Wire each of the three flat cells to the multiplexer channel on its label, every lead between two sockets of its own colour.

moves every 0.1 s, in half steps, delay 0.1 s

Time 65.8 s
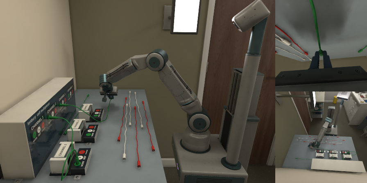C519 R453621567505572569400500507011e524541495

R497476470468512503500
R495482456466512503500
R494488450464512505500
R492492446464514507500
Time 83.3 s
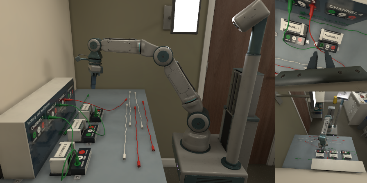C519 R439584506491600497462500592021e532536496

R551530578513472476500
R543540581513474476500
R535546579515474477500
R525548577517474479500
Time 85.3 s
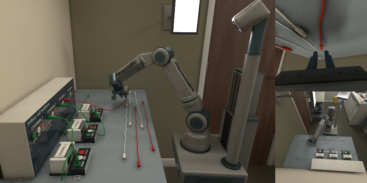C519 R474623579519571568404500527021e532538506

R500500500
R502508508
R507520524
R509530534
R509534534
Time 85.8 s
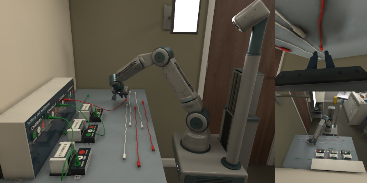C519 R475625581519571568404500527021e532538507

R507532528
R505524522
R502516514502500500495
R502508506
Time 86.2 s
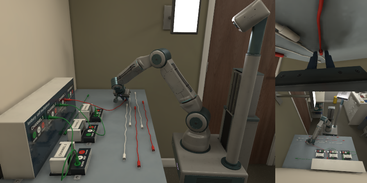C519 R476632587520571567404500528021e529541510

R502504502
hold
hold
R500502502498500500484
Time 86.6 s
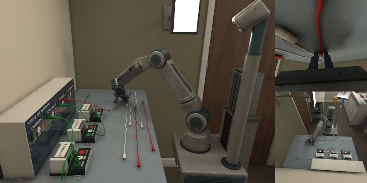C519 R477633588519571568404500527016e529542511

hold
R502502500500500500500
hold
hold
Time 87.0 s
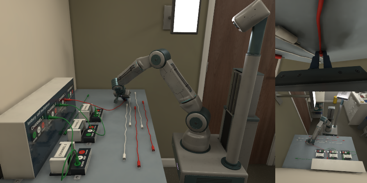C519 R477633588519571568404500527011e529542511

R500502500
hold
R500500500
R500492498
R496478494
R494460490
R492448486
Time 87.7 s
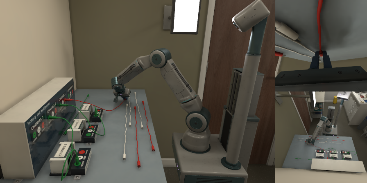C519 R476630587519571568404500527011e529541510

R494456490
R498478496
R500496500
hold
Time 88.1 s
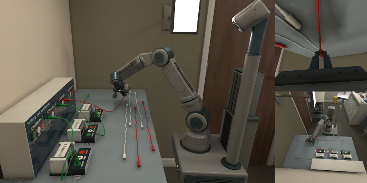C519 R475623585519571568404500527012e532538508

hold
R500492498492506502500
R500484494484512505500
R498480486478516509500
R493480478472518511500
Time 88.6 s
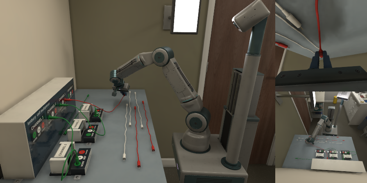C519 R475621585521575563405500532011e533538509

R489482468470520511500
R487488462470522513500
R483494459470522515500
R483496459470522515500
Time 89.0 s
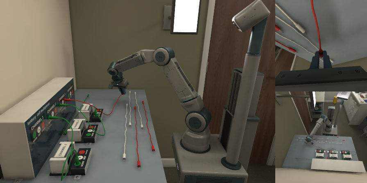C519 R473617579521588543411500545011e534539512

R483496459473522517500
R481496459473522519500
R481496459475522519500
R481498461475522519500e517498515
